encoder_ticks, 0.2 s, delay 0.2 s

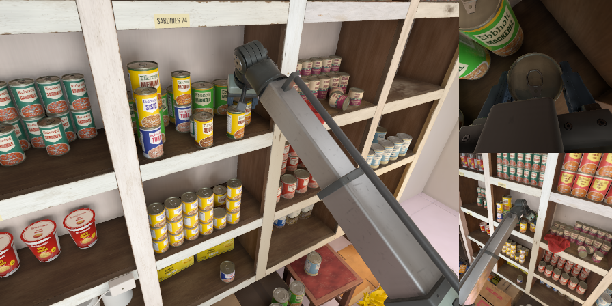R joints 38 121 204 232 -20 -87 28, 719 -627 1319, 20 -60 -77, -95 -31 0, 64. Camera 545 188 1635, 21 -83 -52, -96 -26 3
2485,3430,204,232,1815,1055,2367,64

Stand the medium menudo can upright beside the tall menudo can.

2484,3428,203,231,1815,1057,2368,51
